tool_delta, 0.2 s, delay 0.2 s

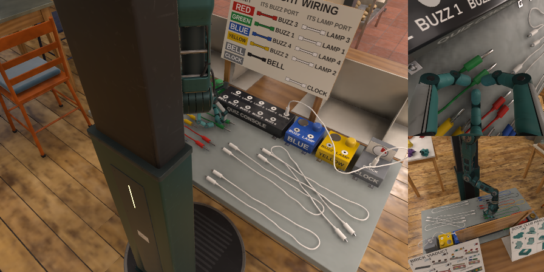R 55 773 845, 40 86 -32, -20 -25 -95, 22, tips 0 -19 136, 17 10 136, -17 10 136. Base. Camera 781, 0 70 71, 100 -1 0

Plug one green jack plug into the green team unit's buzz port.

R500500501500500500495t500505500i496498500m504498500 B500500500
